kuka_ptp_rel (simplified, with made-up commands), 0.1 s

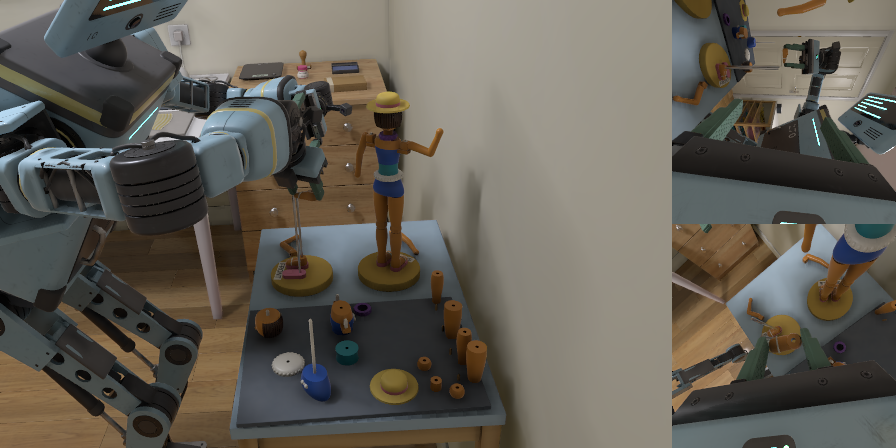R joints 134 38 -100 117 96 -52 10, 473 -35 237, 14 51 -85, 93 -36 -6, 45. L joints 53 61 -22 97 149 -81 -6, 442 271 243, -12 -99 -6, -22 -4 97, 110. Torso joints 352. Base. Camera 595 -1066 741, -6 87 -49, 100 4 -5

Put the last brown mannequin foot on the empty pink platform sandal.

R: PTP_REL {A1 -1.75, A2 0.31, A3 1.46, A4 0.97, A5 1.49, A6 1.32, A7 -5.41}
R: GRIP(43.2)
